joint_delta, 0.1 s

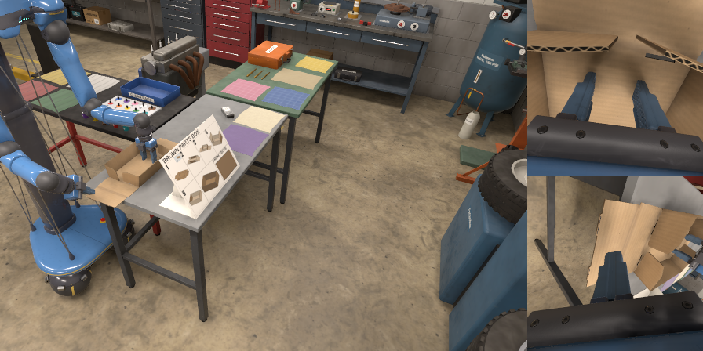R joints 11 10 89 42 -104 -30, 491 -151 66, 0 66 -75, -47 66 58, 0. L joints -1 11 89 0 -100 -87, 502 210 15, 0 0 -100, 100 3 0, 50. Torso joints 755. Base. Camera 1580 -881 1093, -29 72 -62, 91 42 6

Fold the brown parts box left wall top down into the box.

R519521429534510525500 L500499490500510500500 B500500500
